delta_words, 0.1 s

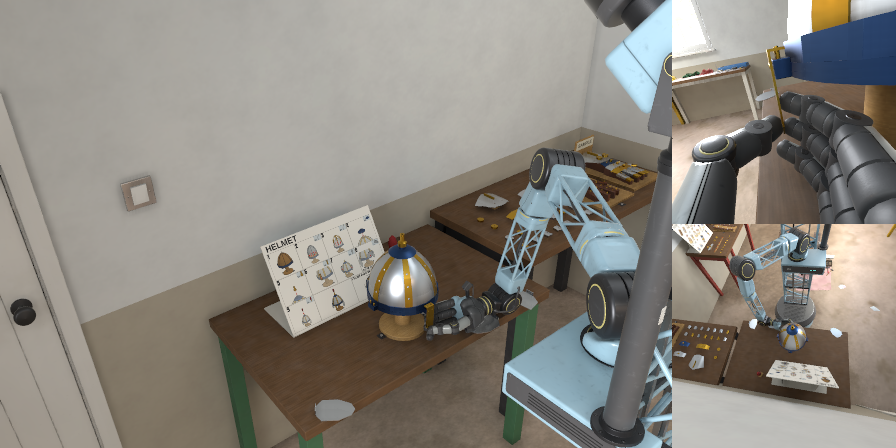R 218 1133 1372, -88 -1 -47, -46 22 86, 0, tips 0 -12 176, 30 3 177, 0 9 179, -30 3 176. Base. Camera 1200, -3 49 87, 100 6 0

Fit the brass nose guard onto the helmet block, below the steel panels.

R down 5t500505498i500499499m500492497r500500500
